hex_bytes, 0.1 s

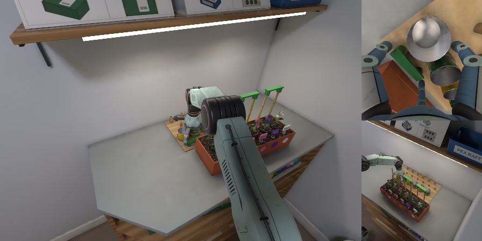R 64 675 697, 0 100 0, 52 0 85, 130, tips 0 -73 146, 63 36 147, -63 36 147. Base. Camera 1574, 0 63 77, 100 0 0

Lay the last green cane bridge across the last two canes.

8008008008008008001A880082D8007E07EC80081D7EF800800800800
